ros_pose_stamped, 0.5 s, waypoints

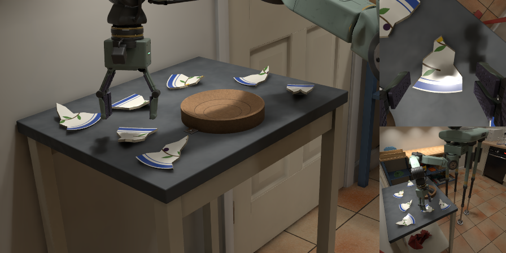R 742 140 59, -1 14 -99, 96 26 3, 84. Base. Camera 190 1085 496, 37 -84 -40, -92 -39 -5
pose: {position: {x: 0.7421, y: 0.1398, z: 0.0589}, orientation: {x: -0.605, y: -0.793, z: -0.056, w: 0.046}}
gripper: {position: 0.0844}
base: {forward: 0.0000, left: 0.0000, turn_left: 0.000}

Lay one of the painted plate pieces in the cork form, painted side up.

pose: {position: {x: 0.7419, y: 0.1436, z: 0.0224}, orientation: {x: -0.604, y: -0.793, z: -0.056, w: 0.046}}
gripper: {position: 0.0773}
